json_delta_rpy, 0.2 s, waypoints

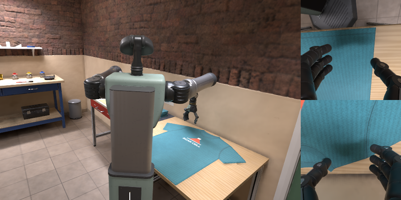R 597 -431 96, -1 0 -100, 72 70 -1, 76, tips 0 -49 145, 23 45 147, 0 45 147, -23 45 147. L 255 -4 98, 0 0 -100, 85 53 0, 76, tips 0 49 145, 23 -45 147, 0 -45 147, -23 -45 147. Base. Camera -915 -106 737, 95 3 -30, 4 -100 4

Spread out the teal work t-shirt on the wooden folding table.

{"right": {"position": {"x": 3.2, "y": -18.0, "z": -12.5}, "rotation": {"roll": 0.1, "pitch": 0.1, "yaw": -2.5}, "grip": 0.49, "thumb": {"thumb_x": 0.0, "thumb_y": 13.0, "thumb_z": 0.0}, "index": {"index_x": 0.0, "index_y": -7.0, "index_z": 0.0}, "middle": {"middle_x": 0.0, "middle_y": -7.0, "middle_z": 0.0}, "ring": {"ring_x": 0.0, "ring_y": -7.0, "ring_z": 0.0}}, "left": {"position": {"x": -13.8, "y": -14.7, "z": -11.6}, "rotation": {"roll": 0.1, "pitch": 0.1, "yaw": 7.0}, "grip": 0.56, "thumb": {"thumb_x": 0.0, "thumb_y": -2.3, "thumb_z": 0.0}, "index": {"index_x": 0.0, "index_y": 1.1, "index_z": 0.0}, "middle": {"middle_x": 0.0, "middle_y": 1.1, "middle_z": 0.0}, "ring": {"ring_x": 0.0, "ring_y": 1.1, "ring_z": 0.0}}}
